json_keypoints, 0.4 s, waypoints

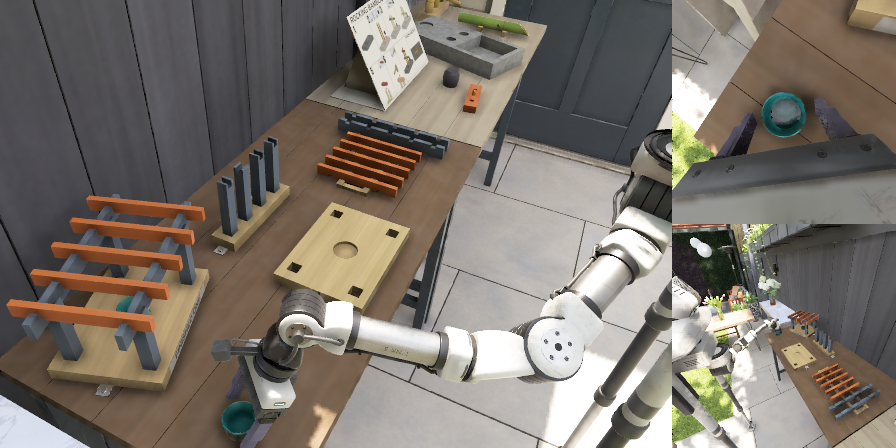R 657 627 31, 25 38 -89, 84 -55 -1, 82. Camera 304 932 828, 41 -64 -65, -82 -57 4
{"arm": {"points": [628.0, 580.7, 137.8, 614.8, 654.8, 31.2, 700.1, 598.9, 30.7]}}

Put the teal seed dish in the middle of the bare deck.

{"arm": {"points": [628.0, 580.7, 137.9, 627.7, 646.3, 31.3, 687.1, 607.4, 30.9]}}
